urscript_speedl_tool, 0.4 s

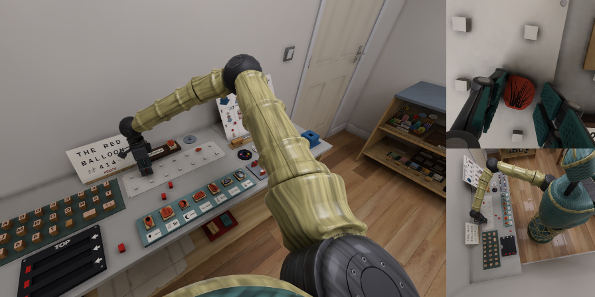R -364 658 635, 0 100 0, -39 0 92, 46. Base. Head -40 40. Camera 683, 0 65 76, 100 0 0

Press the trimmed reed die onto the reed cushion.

speedl(in_tool([0.000, 0.000, 0.005, 0.00, 0.00, 0.00]), a=5)
rq_move(151)
set_base([0.000, 0.000, 0.000])
set_head([0.00, 0.00])
